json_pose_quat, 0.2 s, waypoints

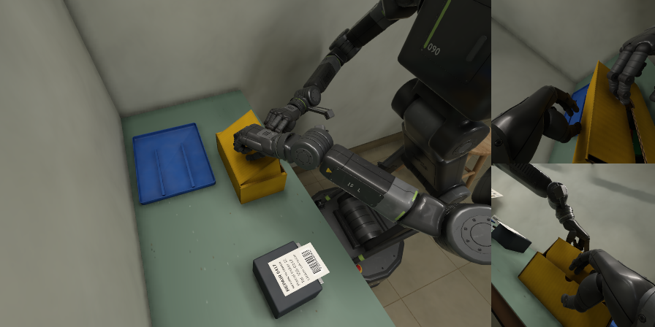R 437 -100 84, 65 45 -61, 50 35 79, 49, tips 15 14 124, 24 79 125, 6 78 126, -10 40 66, -22 40 59. L 544 -40 136, 37 -27 -89, -43 80 -42, 18, tips 14 -31 124, 24 -64 125, 6 -64 125, -10 -40 66, -21 -39 59. Base. Camera 675 424 676, -17 -61 -77, -96 27 0
{"right": {"position": [0.437, -0.100, 0.084], "rotation": [0.203, 0.414, 0.797, 0.391], "gripper": 0.049, "thumb": [0.015, 0.014, 0.124], "index": [0.024, 0.079, 0.125], "middle": [0.006, 0.078, 0.126], "ring": [-0.010, 0.040, 0.066], "little": [-0.022, 0.040, 0.059]}, "left": {"position": [0.544, -0.040, 0.136], "rotation": [0.147, -0.259, 0.937, -0.183], "gripper": 0.018, "thumb": [0.014, -0.031, 0.124], "index": [0.024, -0.064, 0.125], "middle": [0.006, -0.064, 0.125], "ring": [-0.010, -0.040, 0.066], "little": [-0.021, -0.039, 0.059]}, "base": [0.000, 0.000, 0.000]}

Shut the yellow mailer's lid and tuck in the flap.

{"right": {"position": [0.431, -0.100, 0.078], "rotation": [0.202, 0.415, 0.797, 0.390], "gripper": 0.050, "middle": [0.006, 0.080, 0.126], "little": [-0.021, 0.040, 0.059]}, "left": {"position": [0.540, -0.041, 0.130], "rotation": [0.145, -0.260, 0.937, -0.183], "gripper": 0.023, "thumb": [0.019, -0.026, 0.125]}}
